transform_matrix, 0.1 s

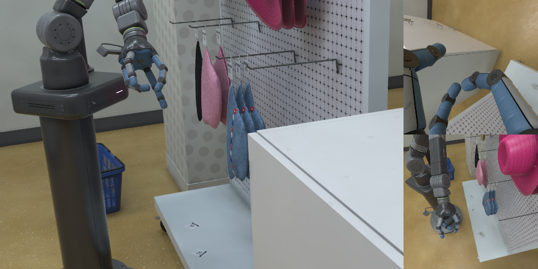R 485 -226 914, 48 -54 -69, -5 77 -64, 150, tips 0 -57 147, -8 0 132, 0 114 129, -34 0 147. Camera 1366 -1437 1298, -49 81 -32, 87 49 -7
matrix: -0.875 -0.048 0.481 0.485 -0.340 0.768 -0.543 -0.226 -0.344 -0.639 -0.688 0.914; gripper: 0.150; thumb: 0.000 -0.057 0.147; index: -0.008 0.000 0.132; middle: 0.000 0.114 0.129; ring: -0.034 0.000 0.147

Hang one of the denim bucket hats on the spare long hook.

matrix: -0.835 0.004 0.550 0.499 -0.407 0.666 -0.624 -0.225 -0.369 -0.746 -0.555 0.929; middle: 0.000 0.115 0.128
